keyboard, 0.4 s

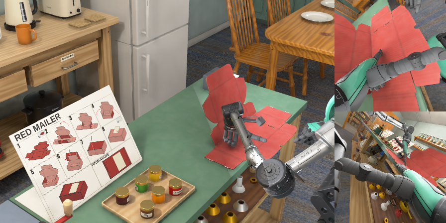R 586 1045 1497, -42 90 -14, -85 -44 -29, 71, tips 122 3 33, 26 143 97, 6 34 82, -9 30 78, -19 32 73. L 273 990 1396, -8 98 -20, -35 -22 -91, 77, tips 122 -1 32, 27 -152 84, 6 -33 83, -8 -30 78, -19 -32 72. Base. Camera 1805, 1 50 86, 100 -1 0

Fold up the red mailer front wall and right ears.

R> a29 f19 s10 k1 e3 j3 L> a1 f1 x15
